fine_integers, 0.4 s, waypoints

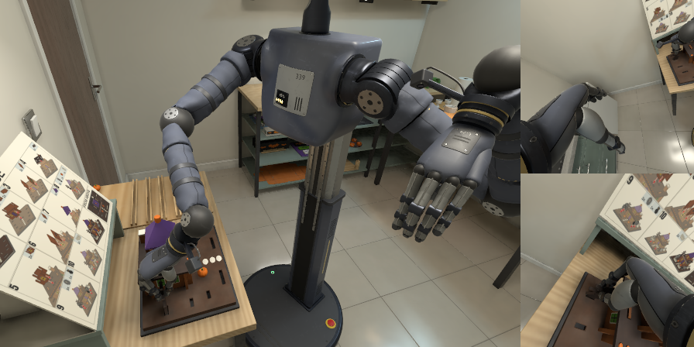R 584 33 94, 3 1 -100, 89 -45 2, 2, tips 15 34 124, 24 50 125, 7 52 124, -10 43 56, -22 42 51. L 288 426 448, 0 0 -100, -100 0 0, 96, tips 15 12 123, 21 -106 124, 4 -106 125, -13 -107 122, -28 -104 102. Base. Camera 720 514 731, -58 -61 -54, -73 68 3
58416,3299,9443,26697,16465,436,219,1510,3373,12418,2400,4966,12540,654,5219,12388,-1010,4307,5602,-2191,4201,5073,28789,42602,44762,22206,-22210,1,9600,1503,1198,12309,2111,-10566,12424,400,-10620,12530,-1256,-10691,12154,-2816,-10437,10222,0,0,0

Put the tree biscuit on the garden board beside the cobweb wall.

58407,3397,8350,26698,16464,438,0,1828,4843,11928,2226,4497,12289,591,4695,12117,-1045,4260,5591,-2128,4116,5124,28793,42631,44753,22204,-22215,0,9600,1503,1198,12309,2111,-10566,12424,400,-10620,12530,-1256,-10690,12154,-2816,-10437,10222,1,-10,-3
